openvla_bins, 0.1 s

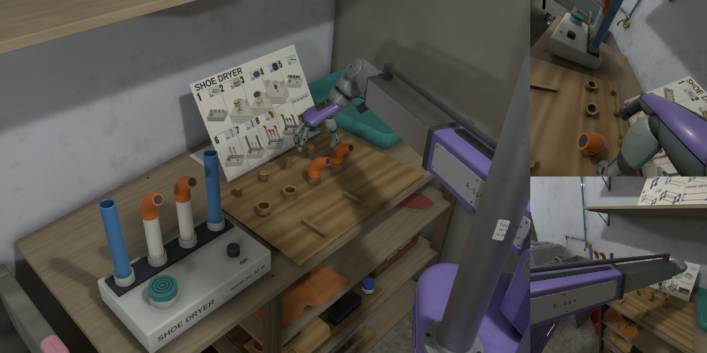R 140 -87 1428, 0 80 60, -99 9 -12, 80, tips 15 0 122, 24 95 122, 6 96 123, -9 32 78, -19 32 71. Base. Camera 918, 0 -80 -60

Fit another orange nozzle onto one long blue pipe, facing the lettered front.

128 134 133 128 128 128 184 128 131 128 128 125 128 128 125 128 128 128 128 128 128 128 128 128 128
